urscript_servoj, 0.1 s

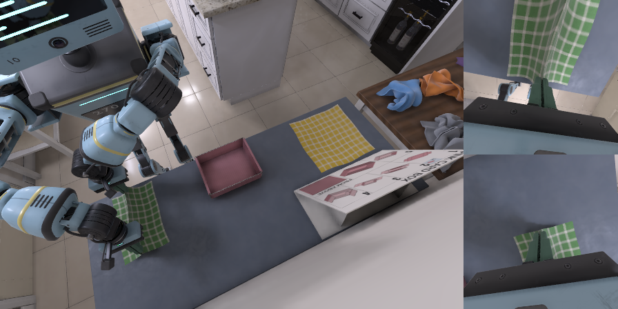R joints 135 16 -121 82 93 -59 65, 631 -96 73, 30 -1 -95, 0 -100 0, 2. L joints 142 -9 -116 96 106 -61 96, 402 -100 71, 9 0 -100, -1 -100 0, 2. Torso joints 377. Base. Camera 809 214 819, -43 13 -89, 41 91 -6
servoj([2.3550, 0.2816, -2.1150, 1.4240, 1.6233, -1.0245, 1.1381]) # right
rq_move(250) # right
servoj([2.4731, -0.1552, -2.0224, 1.6774, 1.8540, -1.0619, 1.6793]) # left
rq_move(250) # left
set_torso([0.377])
set_base([0.000, 0.000, 0.0000])

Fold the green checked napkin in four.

servoj([2.3895, 0.2948, -2.0918, 1.4298, 1.6500, -1.0645, 1.1208]) # right
rq_move(253) # right
servoj([2.4976, -0.1353, -1.9747, 1.6755, 1.8833, -1.1109, 1.6593]) # left
rq_move(255) # left
set_base([0.000, 0.000, 0.0001])
